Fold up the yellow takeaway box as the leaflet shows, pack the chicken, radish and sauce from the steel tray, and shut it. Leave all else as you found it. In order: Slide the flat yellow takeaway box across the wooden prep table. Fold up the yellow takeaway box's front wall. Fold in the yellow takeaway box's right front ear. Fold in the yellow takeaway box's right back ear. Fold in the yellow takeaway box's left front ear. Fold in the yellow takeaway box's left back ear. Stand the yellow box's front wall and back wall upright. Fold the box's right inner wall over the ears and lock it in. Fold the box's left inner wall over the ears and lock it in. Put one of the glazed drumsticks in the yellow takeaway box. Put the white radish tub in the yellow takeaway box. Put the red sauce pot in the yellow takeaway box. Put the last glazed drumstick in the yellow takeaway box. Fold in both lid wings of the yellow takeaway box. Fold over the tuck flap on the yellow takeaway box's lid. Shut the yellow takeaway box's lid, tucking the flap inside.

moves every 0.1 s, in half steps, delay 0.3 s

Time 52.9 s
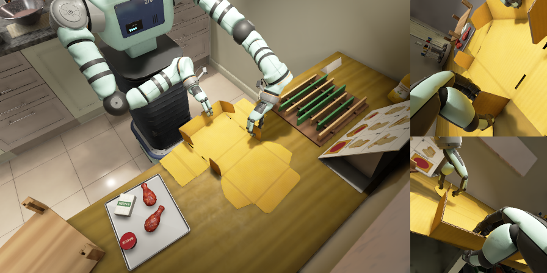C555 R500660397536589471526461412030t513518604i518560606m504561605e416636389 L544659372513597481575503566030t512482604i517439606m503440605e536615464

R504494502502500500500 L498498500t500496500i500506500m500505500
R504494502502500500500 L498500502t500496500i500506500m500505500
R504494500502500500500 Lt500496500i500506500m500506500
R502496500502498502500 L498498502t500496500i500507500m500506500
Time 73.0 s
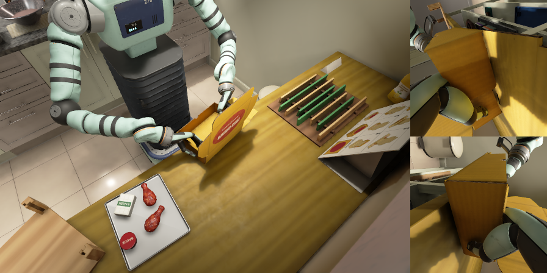C555 R488664350552571452575489565006t514533603i518551604m504553604e379630374 L524664387561548437572500570000t509468603i518458605m505458605e522646502

R504498500504498494500
Rt503522489i499489496m500487495
Lm500505497
hold
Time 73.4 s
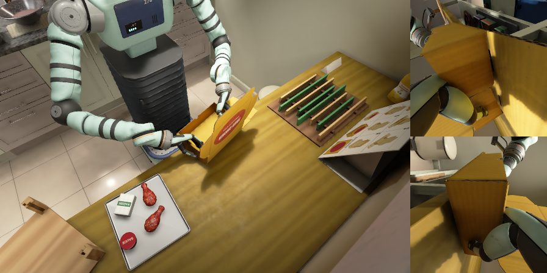C555 R489664349556570456573483566003t514535602i518550604m504552604e379630374 L524664387566547441566500575000t509468603i518458605m503458605e516650501

Lt504480492i498515493m501504498
R500498502 L498502502500498498500t502491497i499506497m501502499
R500500502 L500500504498498496500t500501500i499500500m501500500
R500504502 L500500506496500496500t500501500i500499500m500499500
R500508502 L502498506496500496500t500502500i500499500m500499500
